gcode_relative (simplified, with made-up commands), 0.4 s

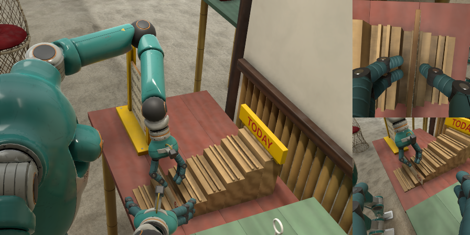R 334 -212 278, 18 87 -46, 98 -21 0, 126, tips 0 -75 146, 12 74 147, -12 74 147. L 394 36 106, 20 -29 -94, -95 -29 -11, 23, tips 0 21 145, 12 -19 146, -12 -19 147. Base. Camera 250 -885 1022, 13 80 -59, 99 -13 5

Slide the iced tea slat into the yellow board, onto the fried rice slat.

T2 G91 G1 X0.1 Y-0.5 Z-30.1 A0.0 B0.0 C0.0 S8.9
T2 M100 (thumb) 0.0 -10.9 -4.2
T2 M100 (index) 0.0 8.0 -3.3
T2 M100 (middle) 0.0 9.2 -3.1
